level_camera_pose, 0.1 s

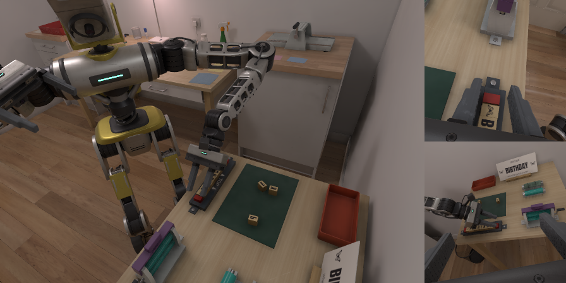R -365 244 447, 86 46 -21, -32 15 -94, 110. L -89 544 447, -35 70 -63, -87 0 49, 35. Base. Camera 605, -5 64 77, 100 8 0
R409561362586546479468515406110 L478636362465570437413500549035 B500500500

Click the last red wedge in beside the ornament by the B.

L482627367465570438413500549070
